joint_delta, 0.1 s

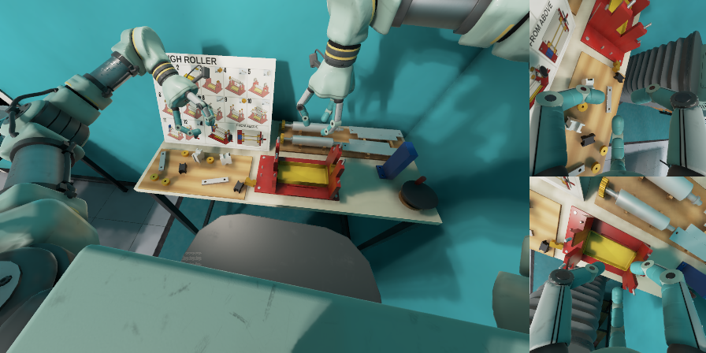R joints 113 20 -100 92 -103 106 -53, 498 -60 207, 1 0 -100, -2 -100 0, 43, tips 0 -30 147, 26 15 147, -26 15 147. L joints 78 51 -66 78 -98 127 -129, 470 251 165, -35 -64 -69, -33 -60 73, 41, tips 0 28 133, 24 -14 133, -24 -14 133. Torso joints 309. Base. Camera 97 14 512, 56 10 -83, 18 -98 0

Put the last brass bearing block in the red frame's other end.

R495403523515519471355500t500500500i500500499m500500499 L505500493490499510482500t500500500i500500500m500500500 B500500500
